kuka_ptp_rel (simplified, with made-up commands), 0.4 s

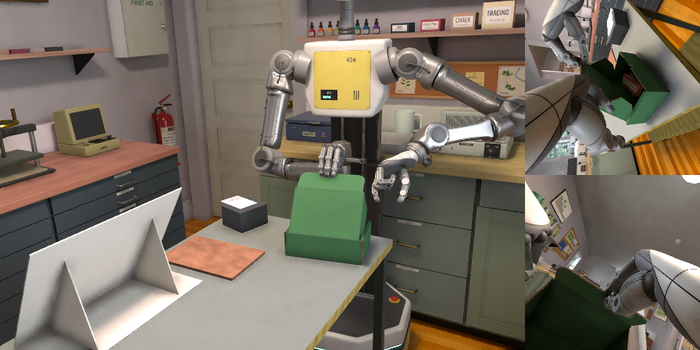R joints 22 10 -69 100 -71 -71 85, 540 87 219, 86 7 -50, 50 4 86, 0, tips 17 42 134, 25 56 136, 7 56 135, -11 56 131. L joints 10 66 -39 131 31 -32 -28, 544 260 163, 68 6 -73, -13 99 -4, 29, tips 13 -19 134, 16 -82 136, 7 -47 80, -11 -44 71. Torso joints 836. Base. Camera 1818 476 637, -86 -42 -30, -42 91 -5

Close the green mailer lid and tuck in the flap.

R: PTP_REL {A1 -0.06, A2 0.02, A3 -0.07, A4 -0.02, A5 -0.12, A6 -0.03, A7 0.08}
L: PTP_REL {A1 21.79, A2 4.64, A3 -9.01, A4 -9.29, A5 35.66, A6 -5.40, A7 -8.45}
L: GRIP(54.0)
L: SET_thumb({thumb_x -2.1, thumb_y 13.0, thumb_z -0.9})
L: SET_index({index_x 0.0, index_y -13.6, index_z -0.9})
